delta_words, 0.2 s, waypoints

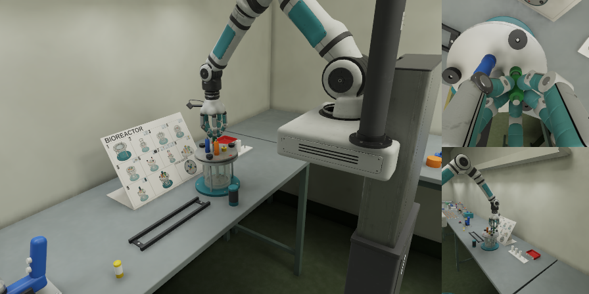R -44 446 1234, 0 100 0, 91 0 40, 17, tips 0 -16 147, 16 -5 147, 10 14 147, -10 14 147, -15 -5 147. Base. Camera 673, -1 38 92, 100 4 0

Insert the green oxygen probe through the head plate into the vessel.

R left 10 up 30 near 20 tipaway 0 open 5t500496499i504499500m502503500r497503500l496498499
